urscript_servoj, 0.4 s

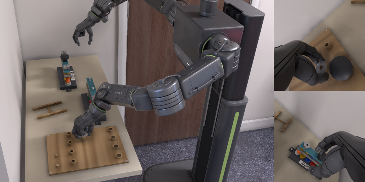R joints 126 75 -123 121 -110 61 -129, 494 -310 213, 0 0 -100, 100 0 0, 35, tips 13 15 104, 20 63 105, 5 63 105, -8 34 55, -18 33 50. L joints 85 34 -112 100 40 -62 93, 562 123 26, 0 0 -100, -100 -10 0, 23, tips 13 -20 104, 20 -55 106, 6 -57 105, -8 -34 52, -18 -34 47. Torso joints 705. Base. Camera 666 1125 856, -25 -81 -53, -96 27 4
servoj([2.1908, 1.3110, -2.1497, 2.1135, -1.9152, 1.0650, -2.2494]) # right
rq_move(143) # right
set_thumb([0.013, 0.015, 0.104]) # right
set_index([0.020, 0.063, 0.105]) # right
set_middle([0.005, 0.063, 0.105]) # right
set_ring([-0.008, 0.034, 0.055]) # right
set_little([-0.018, 0.033, 0.050]) # right
servoj([1.4905, 0.6018, -1.9597, 1.7480, 0.6977, -1.0772, 1.6153]) # left
rq_move(182) # left
set_thumb([0.013, -0.020, 0.104]) # left
set_index([0.020, -0.055, 0.106]) # left
set_middle([0.006, -0.057, 0.105]) # left
set_ring([-0.008, -0.034, 0.052]) # left
set_little([-0.018, -0.034, 0.047]) # left
set_torso([0.705])
set_base([0.000, 0.000, 0.0000])

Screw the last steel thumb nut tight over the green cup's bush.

servoj([2.1910, 1.3117, -2.1498, 2.1130, -1.9147, 1.0648, -2.2506]) # right
rq_move(144) # right
set_little([-0.018, 0.033, 0.049]) # right
servoj([1.6377, 0.4838, -1.9070, 1.8208, 0.8711, -1.2617, 1.6782]) # left
rq_move(228) # left
set_thumb([0.015, -0.036, 0.101]) # left
set_index([0.019, -0.047, 0.103]) # left
set_middle([0.005, -0.049, 0.103]) # left
set_ring([-0.008, -0.033, 0.049]) # left
set_little([-0.018, -0.034, 0.044]) # left
